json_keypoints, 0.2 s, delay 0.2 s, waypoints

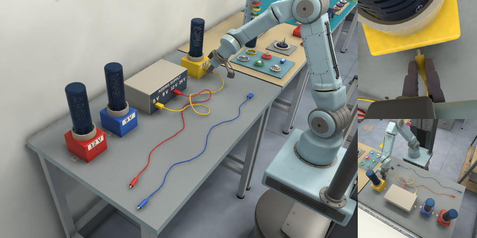R 600 -37 42, 49 0 -87, 0 -100 0, 11. Camera -22 1079 773, 45 -64 -63, -81 -59 3
{"arm": {"points": [540.6, -37.2, 146.4, 599.8, -21.7, 41.9, 599.7, -53.0, 41.9]}}

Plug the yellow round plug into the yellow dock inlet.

{"arm": {"points": [554.7, -38.3, 146.5, 613.1, -27.0, 41.8, 613.5, -47.0, 41.8]}}
